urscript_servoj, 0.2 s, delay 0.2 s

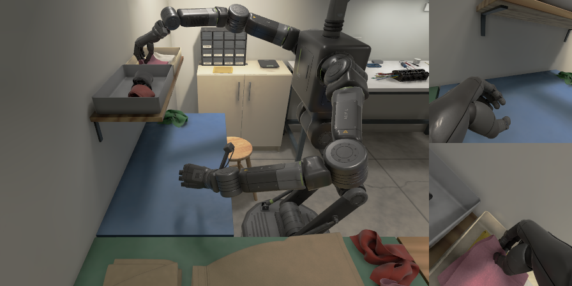R joints 110 13 -115 41 93 -51 26, 738 -170 1190, 16 -11 -98, 98 8 16, 0, tips 16 42 122, 20 56 125, 4 56 124, -13 52 122, -28 54 109. L joints 36 67 -58 85 -34 28 146, 495 300 931, 6 -73 -68, -97 10 -20, 23, tips 15 -28 124, 21 -66 125, 4 -66 125, -13 -67 121, -28 -68 109. Torso joints 369. Base. Camera 430 1033 1538, -1 -84 -55, -100 1 0
servoj([1.9123, 0.2318, -2.0034, 0.7140, 1.6175, -0.8924, 0.4499]) # right
rq_move(255) # right
set_thumb([0.016, 0.042, 0.122]) # right
set_index([0.020, 0.056, 0.125]) # right
set_middle([0.004, 0.056, 0.124]) # right
set_ring([-0.013, 0.052, 0.122]) # right
set_little([-0.028, 0.054, 0.109]) # right
servoj([0.6356, 1.1695, -1.0041, 1.4867, -0.6012, 0.4896, 2.5448]) # left
rq_move(195) # left
set_thumb([0.015, -0.028, 0.124]) # left
set_index([0.021, -0.066, 0.125]) # left
set_middle([0.004, -0.066, 0.125]) # left
set_ring([-0.013, -0.067, 0.121]) # left
set_little([-0.028, -0.068, 0.109]) # left
set_torso([0.369])
set_base([0.000, 0.000, 0.0000])

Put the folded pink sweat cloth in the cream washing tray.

servoj([1.9013, 0.2576, -1.9824, 0.7293, 1.6210, -0.8449, 0.4449]) # right
set_thumb([0.015, 0.041, 0.123]) # right
set_index([0.020, 0.055, 0.124]) # right
set_middle([0.004, 0.057, 0.125]) # right
set_ring([-0.013, 0.056, 0.122]) # right
set_little([-0.028, 0.057, 0.109]) # right
servoj([0.6346, 1.1692, -1.0028, 1.4856, -0.5999, 0.4908, 2.5431]) # left
set_ring([-0.013, -0.066, 0.121]) # left
set_little([-0.028, -0.069, 0.109]) # left
set_base([0.000, 0.000, 0.0001])
